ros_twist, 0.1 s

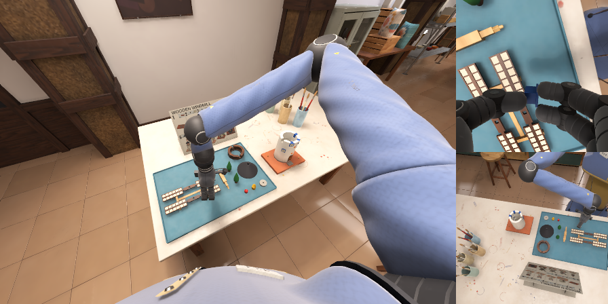R 499 64 128, 0 0 -100, -100 1 0, 11, tips 0 -18 159, 15 15 160, -15 15 160. Base. Head -3 47. Camera 137 -7 784, 68 -3 -74, -5 -100 0

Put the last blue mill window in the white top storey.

twist: {linear: {x: 0.125, y: -0.197, z: 0.054}, angular: {x: -0.01, y: 0.01, z: -0.54}}
gripper: {position: 0.000}
thumb: {thumb_x: 0.000, thumb_y: 0.000, thumb_z: 0.000}
index: {index_x: 0.000, index_y: 0.000, index_z: 0.000}
middle: {middle_x: 0.000, middle_y: 0.000, middle_z: 0.000}
cmd_vel: {linear: {x: 0.000, y: 0.000}, angular: {z: 0.00}}
head: {pan: 0.00, tilt: 0.00}
